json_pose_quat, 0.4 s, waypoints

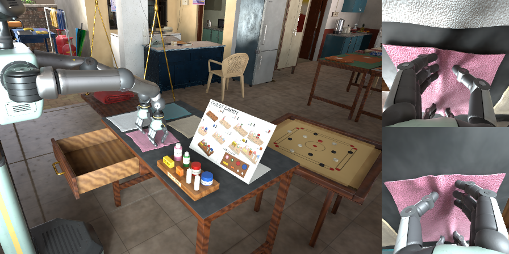R 658 -138 821, -1 -1 -100, -100 6 1, 29, tips 0 -23 146, 23 27 146, 0 23 148, -23 25 148. L 668 37 821, 0 0 -100, 100 -5 0, 26, tips 0 24 146, 23 -24 147, 0 -21 148, -23 -21 147. Base. Camera -5 -1254 1565, 56 70 -45, 79 -61 4
{"right": {"position": [0.658, -0.138, 0.821], "rotation": [0.007, 0.686, -0.728, 0.000], "gripper": 0.029, "thumb": [0.000, -0.023, 0.146], "index": [0.023, 0.027, 0.146], "middle": [0.000, 0.023, 0.148], "ring": [-0.023, 0.025, 0.148]}, "left": {"position": [0.668, 0.037, 0.821], "rotation": [0.001, 0.726, 0.687, 0.001], "gripper": 0.026, "thumb": [0.000, 0.024, 0.146], "index": [0.023, -0.024, 0.147], "middle": [0.000, -0.021, 0.148], "ring": [-0.023, -0.021, 0.147]}, "base": [0.000, 0.000, 0.000]}

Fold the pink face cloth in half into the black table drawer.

{"right": {"position": [0.658, -0.138, 0.818], "rotation": [0.006, 0.685, -0.729, 0.002], "gripper": 0.009, "thumb": [0.000, -0.016, 0.145], "index": [0.023, 0.027, 0.147], "middle": [0.000, 0.020, 0.147], "ring": [-0.023, 0.024, 0.146]}, "left": {"position": [0.669, 0.037, 0.818], "rotation": [0.001, 0.727, 0.687, 0.001], "gripper": 0.008, "thumb": [0.000, 0.023, 0.145], "index": [0.023, -0.023, 0.147], "middle": [0.000, -0.014, 0.147], "ring": [-0.023, -0.012, 0.146]}}
